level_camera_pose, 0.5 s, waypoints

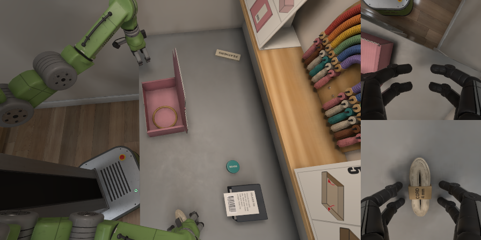R -4 784 -141, -2 100 4, -86 0 -51, 69, tips 18 -42 147, 18 42 146, -18 42 147, -18 -41 147. L -199 681 562, 0 100 0, -46 0 89, 30, tips 19 23 130, 18 -23 130, -18 -23 130, -18 23 131. Base. Camera 799, -2 94 35, 100 2 0
R499696215498600504414500449069t500500500i500500500m500500500r500500500 L450670391500600500454500589030t500500500i500500500m500500500r500500500 B500500500

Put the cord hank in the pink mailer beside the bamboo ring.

R499696215498600504414500449046t500509500i500495501m500491500r500509500
